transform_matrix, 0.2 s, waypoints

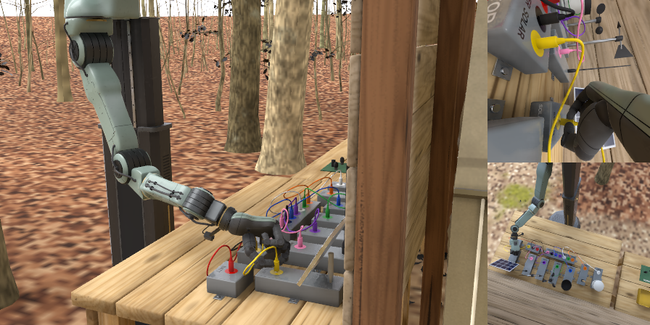R 283 722 66, 39 64 -66, -73 65 20, 0, tips 20 42 129, 24 68 133, 8 54 76, -14 51 67. Base. Camera 1443 1177 625, -88 -41 -23, -42 91 -2
matrix: -0.558 -0.732 0.390 0.283 -0.410 0.652 0.637 0.722 -0.721 0.196 -0.664 0.066; gripper: 0.000; thumb: 0.020 0.042 0.129; index: 0.024 0.068 0.133; middle: 0.008 0.054 0.076; ring: -0.014 0.051 0.067
base: 0.000 0.000 0.000

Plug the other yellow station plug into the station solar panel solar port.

matrix: -0.563 -0.731 0.386 0.281 -0.419 0.654 0.630 0.722 -0.713 0.193 -0.674 0.054; thumb: 0.026 0.068 0.113; index: 0.030 0.041 0.113
base: 0.000 0.000 0.001
